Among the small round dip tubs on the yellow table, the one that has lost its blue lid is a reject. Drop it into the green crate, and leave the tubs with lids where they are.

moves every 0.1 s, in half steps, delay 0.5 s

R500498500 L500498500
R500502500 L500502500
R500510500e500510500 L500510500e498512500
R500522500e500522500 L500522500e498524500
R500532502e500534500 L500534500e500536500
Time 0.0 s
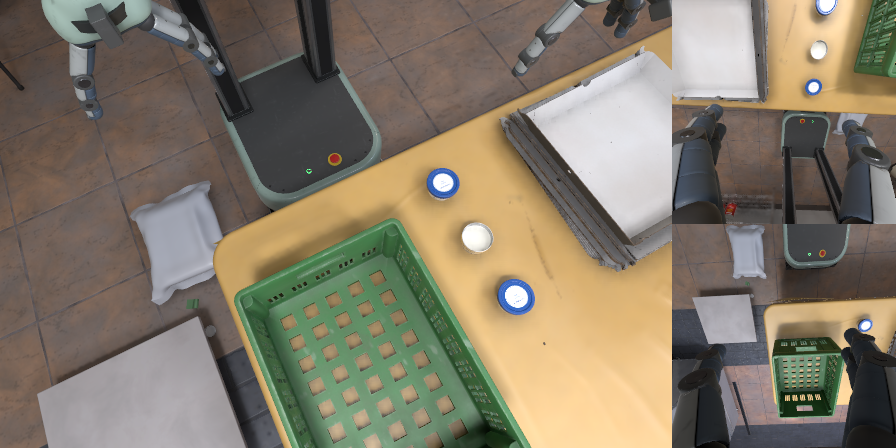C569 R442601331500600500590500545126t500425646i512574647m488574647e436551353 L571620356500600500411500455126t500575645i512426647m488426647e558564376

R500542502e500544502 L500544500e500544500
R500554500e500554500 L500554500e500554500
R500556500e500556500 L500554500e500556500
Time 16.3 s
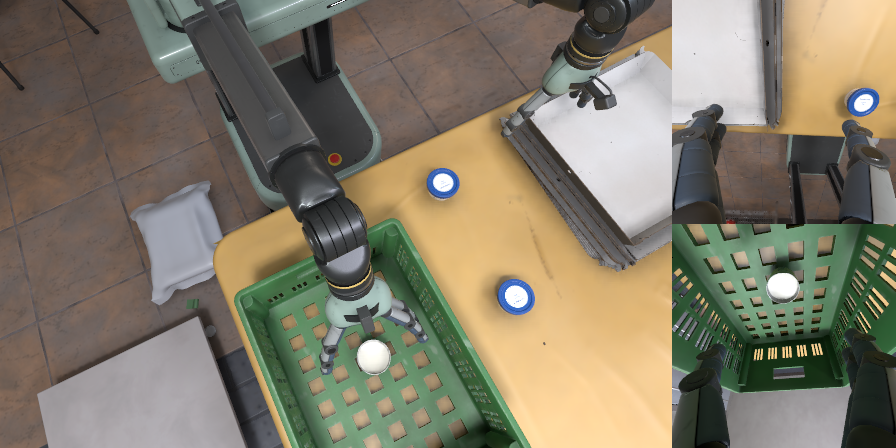C569 R505665263518586453593500536126t500425646i512574646m488574647e482617313 L584672364500600500411500455126t500575645i512426647m488426647e568616383

hold
hold
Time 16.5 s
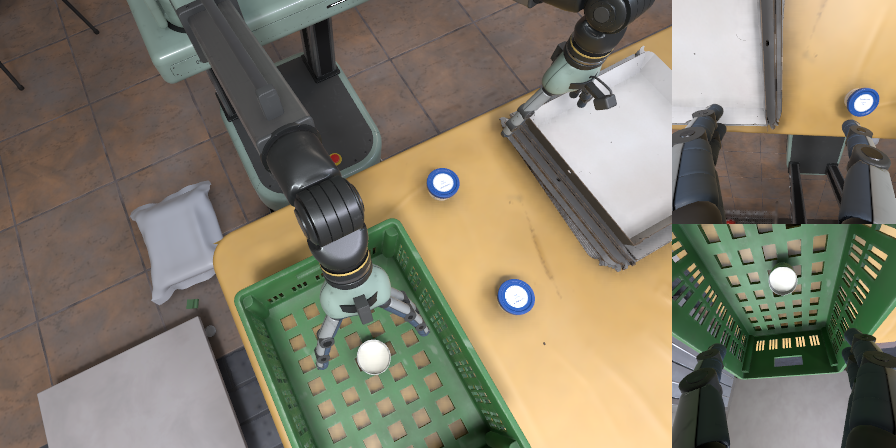C569 R504658265518586453593500536126t500425646i512574646m488574647e482613314 L584672364500600500411500455126t500575645i512426647m488426647e568616383

hold
hold
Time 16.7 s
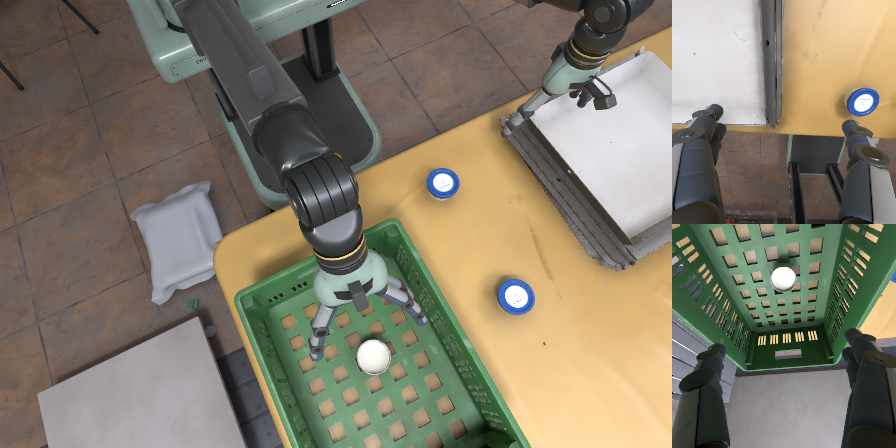C569 R503651268518586453593500536126t500425646i512574646m488574647e480605317 L584672364500600500411500455126t500575645i512426647m488426647e568616383

hold
hold
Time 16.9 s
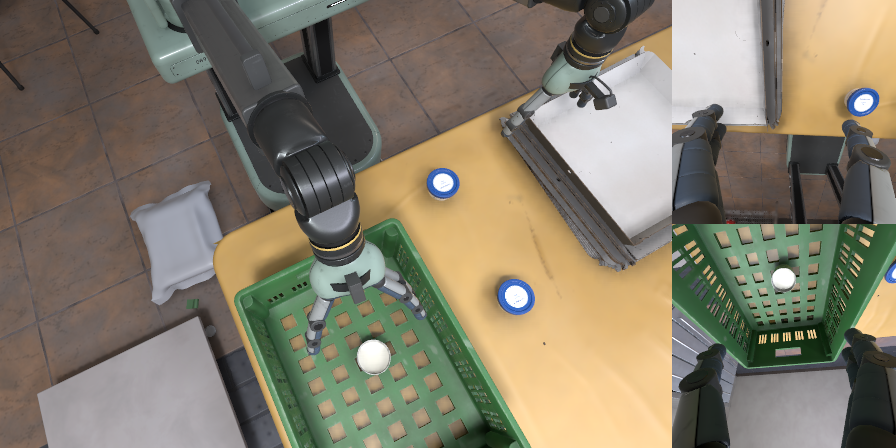C569 R502650268518586453593500536126t500425646i512574646m488574647e480604318 L584672364500600500411500455126t500575645i512426647m488426647e568616383

hold
hold
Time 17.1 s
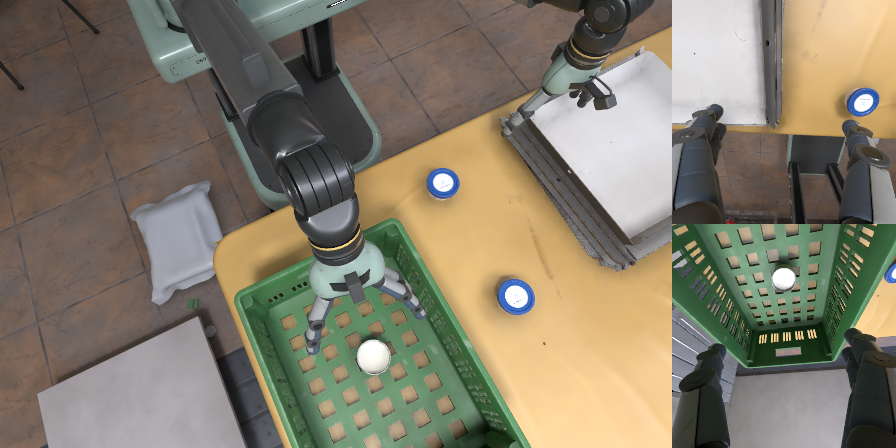C569 R502650268518586453593500536126t500425646i512574646m488574647e479604318 L584672364500600500411500455126t500575645i512426647m488426647e568616383

hold
hold
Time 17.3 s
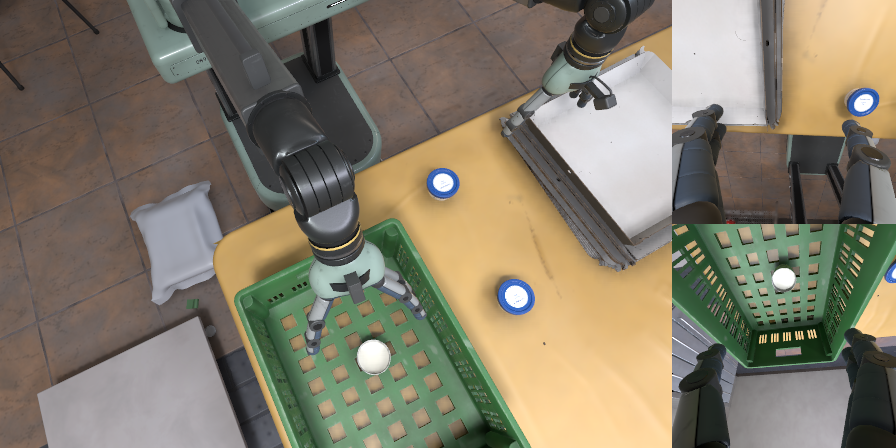C569 R502650268518586453593500536126t500425646i512574646m488574647e479604318 L584672364500600500411500455126t500575645i512426647m488426647e568616383

hold
hold
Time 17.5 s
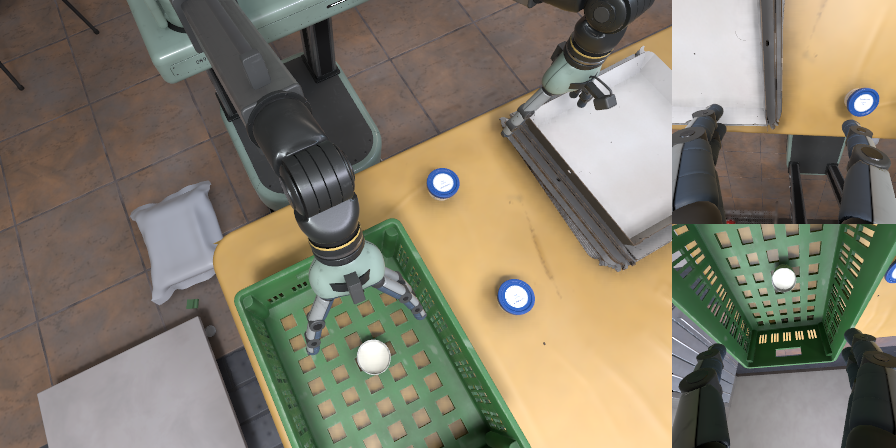C569 R502650268518586453593500536126t500425646i512574646m488574647e480604318 L584672364500600500411500455126t500575645i512426647m488426647e568616383

hold
hold
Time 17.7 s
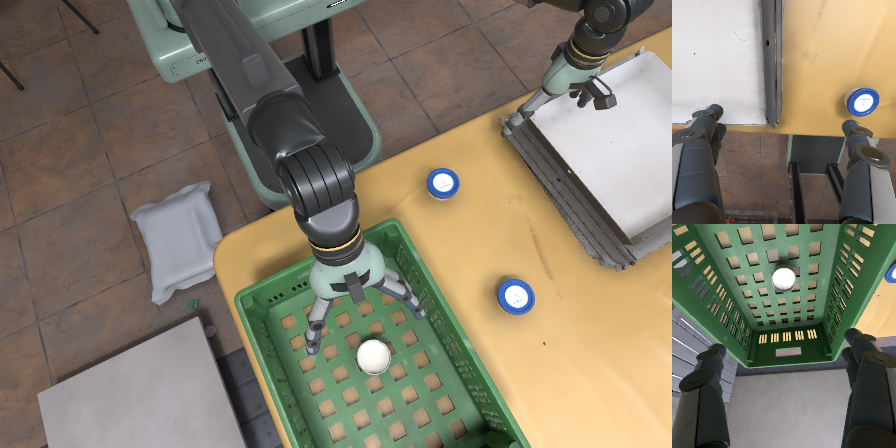C569 R502650268518586453593500536126t500425646i512574646m488574647e480604318 L584672364500600500411500455126t500575645i512426647m488426647e568616383

done
